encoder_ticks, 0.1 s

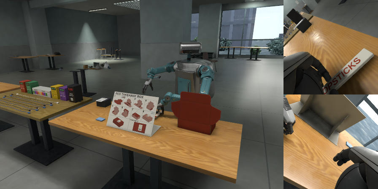R joints 68 58 -58 133 53 -79 49, 459 -192 918, -1 -1 -100, 94 34 -1, 96, tips 16 -22 118, 21 116 118, 4 116 120. L joints 51 31 -56 97 57 -61 -12, 506 75 763, 0 0 -100, -49 87 0, 10, tips 18 -29 107, 18 -63 108, 6 -44 67. Torso joints 241. Base. Camera 1400 1414 1451, -45 -84 -29, -88 48 -3
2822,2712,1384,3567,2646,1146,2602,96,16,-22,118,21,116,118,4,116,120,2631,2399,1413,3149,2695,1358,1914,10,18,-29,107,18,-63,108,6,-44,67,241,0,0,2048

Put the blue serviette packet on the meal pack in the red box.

2822,2712,1384,3567,2645,1147,2602,96,16,-22,117,21,115,119,4,116,120,2652,2405,1424,3180,2707,1322,1936,0,17,-32,104,19,-56,105,6,-44,64,241,0,0,2048
